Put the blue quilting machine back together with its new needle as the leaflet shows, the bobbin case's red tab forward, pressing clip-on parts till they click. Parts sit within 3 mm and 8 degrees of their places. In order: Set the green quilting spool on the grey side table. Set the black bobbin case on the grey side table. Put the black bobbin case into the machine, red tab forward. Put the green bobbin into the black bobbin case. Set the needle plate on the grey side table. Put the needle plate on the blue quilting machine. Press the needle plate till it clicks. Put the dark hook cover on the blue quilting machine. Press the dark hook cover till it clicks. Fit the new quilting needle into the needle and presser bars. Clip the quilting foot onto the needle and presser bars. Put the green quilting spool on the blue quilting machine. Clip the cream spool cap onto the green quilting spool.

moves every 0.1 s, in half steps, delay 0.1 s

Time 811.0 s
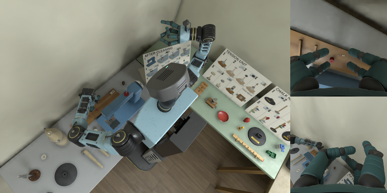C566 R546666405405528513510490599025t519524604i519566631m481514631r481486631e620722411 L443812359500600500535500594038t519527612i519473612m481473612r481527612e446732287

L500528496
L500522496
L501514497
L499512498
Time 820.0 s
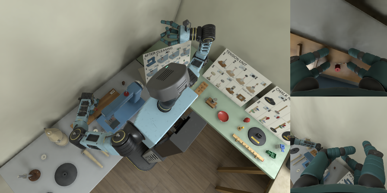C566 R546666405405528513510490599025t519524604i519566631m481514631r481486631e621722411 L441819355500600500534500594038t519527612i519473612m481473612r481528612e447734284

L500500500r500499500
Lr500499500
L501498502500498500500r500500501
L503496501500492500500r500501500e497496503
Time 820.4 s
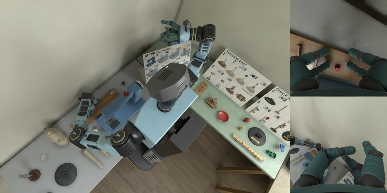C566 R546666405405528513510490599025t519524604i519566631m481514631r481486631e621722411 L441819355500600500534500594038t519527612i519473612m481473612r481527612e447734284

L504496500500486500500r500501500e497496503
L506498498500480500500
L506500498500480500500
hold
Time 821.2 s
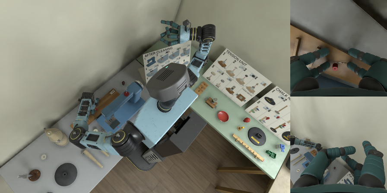C566 R546666405405528513510490599025t519524604i519566631m481514631r481486631e621722411 L442819355500600500522500597038t519527612i519473612m481473612r481527612e447734285

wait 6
L501502497t500499500r500499500
Lt500498499i500504499m500504499r500496499
L501504497t500496499i500505498m500505498r500495498
Li500505498m500505498r500495498
L499504498t500498499i500504498m500504498r500496498
Lt500498497i500503497m500504497r500497497
Lt500502499i500497500m500497500r500503500
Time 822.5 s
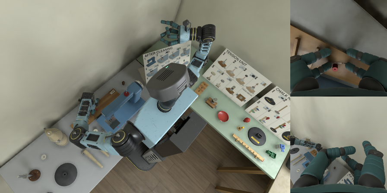C566 R546666405405528513510490599025t519524604i519566631m481514631r481486631e621722411 L442820355500600500522500598030t519524611i519477610m481477610r481523610e447734285

hold
Lm500496501
L501500497
Li500498501m500498501r500502501
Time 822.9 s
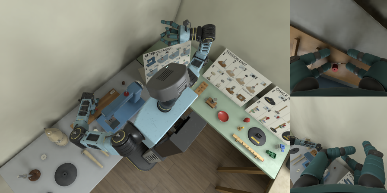C566 R546666405405528513510490599025t519524604i519566631m481514631r481486631e621722411 L442820355500600500522500597034t519525609i519475609m481475609r481525609e447734285

Li500498501r500502501
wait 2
Li500498501m500498501
hold
Lr500502501
hold
Lt500499500i500502500m500502500r500498500
L500502496t500497498i500505498m500505498r500495498
L500502496501502502500
L500500494503504501500t500499500i500499500m500500499r500501500
Lt500501501i500498501m500498501r500502501
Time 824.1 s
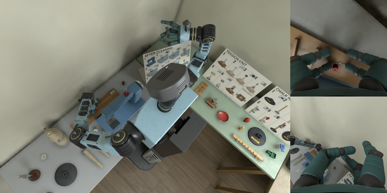C566 R546666405405528513510490599025t519524604i519566631m481514631r481486631e621722411 L442820355500600500523500597028t519523608i519479608m481479608r481521608e447734285

L498498494500504500500
hold
hold
hold
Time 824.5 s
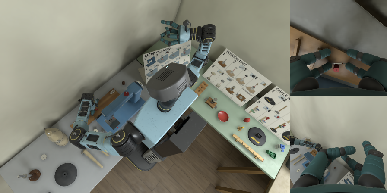C566 R546666405405528513510490599025t519524604i519566631m481514631r481486631e621722411 L441820354500600500525500597031t519524609i519477609m481477609r481524609e447734284

hold
L501500497
Lm500499500r500501500
hold
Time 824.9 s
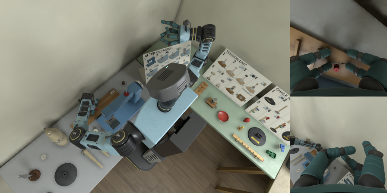C566 R546666405405528513510490599025t519524604i519566631m481514631r481486631e621722411 L441820354500600500525500597031t519524609i519476609m481477609r481524609e447734284

hold
Lr500501501
hold
Lt500495500i500505500m500505500r500495500
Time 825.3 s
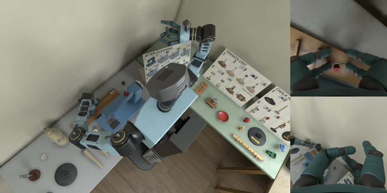C566 R546666405405528513510490599025t519524604i519566631m481514631r481486631e621722411 L441820354500600500525500597031t519524609i519476609m481476609r481524609e447734284

hold
Lt500495500i500505500r500495500
Lt500495500i500505500m500505500r500495500
Lt500499500i500501500m500501500r500499500
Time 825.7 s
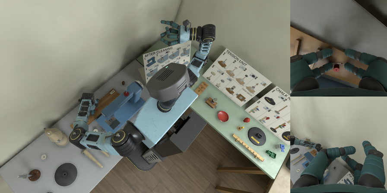C566 R546666405405528513510490599025t519524604i519566631m481514631r481486631e621722411 L441820354500600500525500597021t519519609i519481609m481479609r481521609e447734284

Lt500499499i500502498m500504498r500496498
Li500502498r500496497
Lt500498498i500504498m500506497r500494497
Lt500498499
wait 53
L499498498
hold
L499494498
L499492498
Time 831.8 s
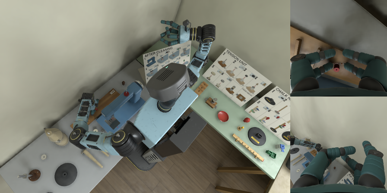C566 R546666405405528513510490599025t519524604i519566631m481514631r481486631e621722411 L441820354500600500525500597013t519515607i519486607m481480609r481520609e447734284

L499488498
L499486498
L499482498
L499482498
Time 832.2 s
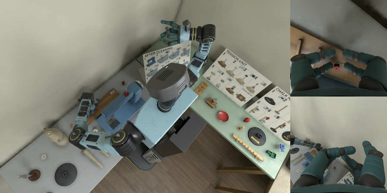C566 R546666405405528513510490599025t519524604i519566631m481514631r481486631e621722411 L441818354500600500525500597013t519515607i519486607m481480609r481520609e446733284

L499484498
L501488497
L501492497
hold
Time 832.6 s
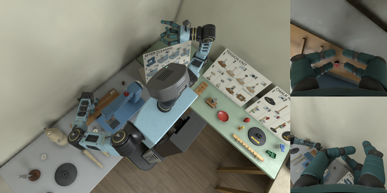C566 R546666405405528512510490599025t519524604i519566631m481514631r481486631e621722411 L441816354500600500525500597013t519515607i519486607m481480609r481520609e446733283

hold
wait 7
L502498495502496499500
L504498490502490499500
L507498486500486500500
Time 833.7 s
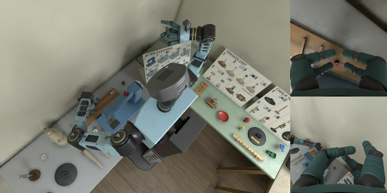C566 R546666405405528513510490599025t519524604i519566631m481514631r481486631e621722411 L441816354500600500524500597013t519515607i519486607m481480609r481520609e445733282

L508500484500482500500e512520482
L509500485500484500500e525538477
L507500484500482500500e538554472
L507500484500482500500e543556474
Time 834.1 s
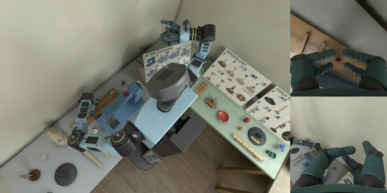C566 R546666405405528512510490599025t519524604i519566631m481514631r481486631e621722411 L442815352500600500516500599013t519515607i519486607m481480609r481520609e447735280

L506502483500482500500e545552477
L503504486e537540485
L500506489e527528491
L500506494t500499500m500507497
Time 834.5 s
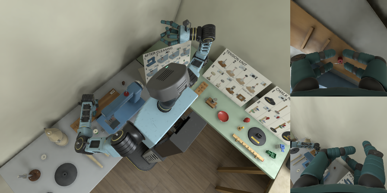C566 R546666405405528512510490599025t519524604i519566631m481514631r481486631e621722411 L443816350500600500507500600013t519515607i519486607m481480609r481520609e453743276

hold
Lr500494497
hold
hold
